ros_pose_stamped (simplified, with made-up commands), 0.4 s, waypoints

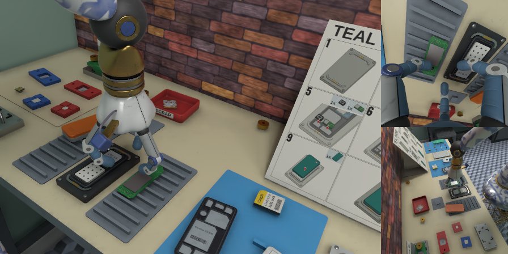R 439 -55 34, 6 2 -100, 14 99 2, 54, tips 0 -35 137, 30 18 136, -30 18 136. Base. Camera 127 -359 407, 71 42 -57, 55 -83 7
pose: {position: {x: 0.4389, y: -0.0548, z: 0.0337}, orientation: {x: 0.072, y: 0.997, z: 0.010, w: 0.028}}
gripper: {position: 0.0536}
thumb: {thumb_x: 0.0000, thumb_y: -0.0346, thumb_z: 0.1366}
index: {index_x: 0.0303, index_y: 0.0176, index_z: 0.1361}
middle: {middle_x: -0.0301, middle_y: 0.0175, middle_z: 0.1362}
base: {forward: 0.0000, left: 0.0000, turn_left: 0.000}

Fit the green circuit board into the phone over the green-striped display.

pose: {position: {x: 0.4354, y: -0.0733, z: 0.0324}, orientation: {x: 0.003, y: 1.000, z: 0.002, w: 0.001}}
gripper: {position: 0.0537}
thumb: {thumb_x: 0.0000, thumb_y: -0.0347, thumb_z: 0.1365}
index: {index_x: 0.0306, index_y: 0.0177, index_z: 0.1362}
middle: {middle_x: -0.0303, middle_y: 0.0178, middle_z: 0.1363}
base: {forward: -0.0001, left: 0.0001, turn_left: 0.000}
